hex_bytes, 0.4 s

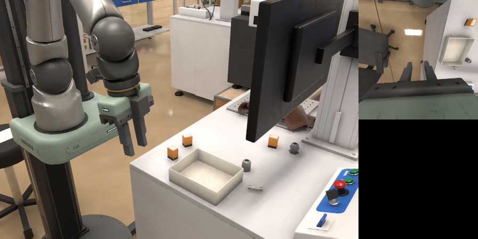R -96 375 583, 11 99 -5, 54 -2 84, 32. Camera 588, -1 48 88, 100 1 0

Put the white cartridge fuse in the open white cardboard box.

5DEB9E9D37C2721707B63
